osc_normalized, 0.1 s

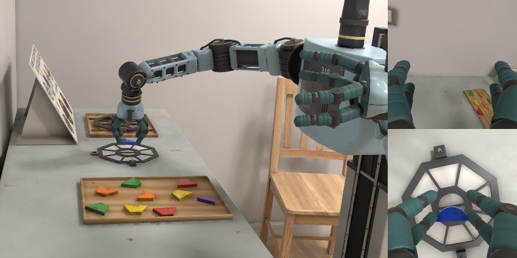R 490 -493 56, -4 -30 -95, -98 19 -2, 38, tips 19 -28 130, 19 26 130, -19 30 131, -19 -31 131. L 371 424 427, 89 -46 -7, -41 -85 34, 112, tips 19 66 131, 19 -66 131, -19 -66 131, -19 66 131. Base. Camera 748 1158 585, -26 -92 -28, -97 25 7

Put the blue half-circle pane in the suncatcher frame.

[0.006, -0.016, -0.017, -0.016, 0.008, 0.059, 0.31, 0.000, 0.000, 0.000, 0.000, 0.000, 0.000, 0.000, 0.000, 0.000, 0.000, 0.000, 0.000, 0.000, 0.000, 0.000, 0.000, 0.000, 0.000, -1.00, 0.000, 0.000, 0.000, 0.000, 0.000, 0.000, 0.000, 0.000, 0.000, 0.000, 0.000, 0.000, 0.000, 0.000, 0.000]
